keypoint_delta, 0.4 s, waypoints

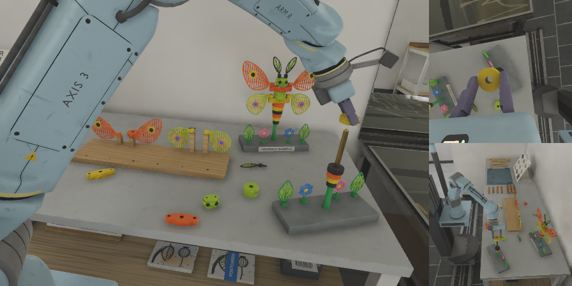R 284 196 521, 56 82 -7, -12 0 -99, 39. Base. Camera 464, 2 45 89, 100 -4 0

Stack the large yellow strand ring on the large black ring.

R500554501499499495500499503 B500500500
